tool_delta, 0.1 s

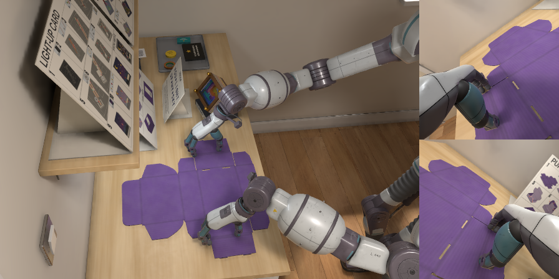R -4 1238 1179, 7 100 1, -98 7 -16, 76, tips 21 10 154, 30 107 155, 6 107 154. L 52 1239 792, 7 100 1, 99 -7 15, 76, tips 21 -10 153, 30 -106 155, 6 -106 154. Base. Camera 2063, 1 71 71, 100 -1 0

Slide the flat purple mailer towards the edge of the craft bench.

R506477503502500501499t500500500i500499500m500499500 L493522504499499501499t500500500i500502500m500500500 B500500500
